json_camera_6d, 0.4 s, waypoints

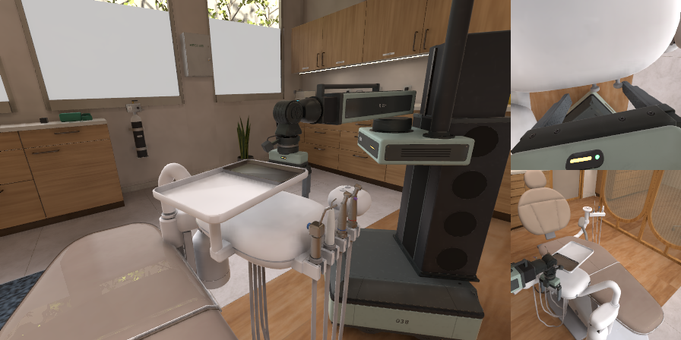R 103 82 749, 4 95 29, -77 -16 62, 110. Camera 1016, -4 -96 -29
{"arm": {"position": [0.103, 0.082, 0.749], "rotation": [-0.641, 0.251, -0.725, -0.767, -0.159, 0.622], "gripper": 0.110}}

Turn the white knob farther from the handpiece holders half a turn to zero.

{"arm": {"position": [0.104, 0.079, 0.747], "rotation": [-0.639, 0.251, -0.728, -0.768, -0.155, 0.621], "gripper": 0.110}}
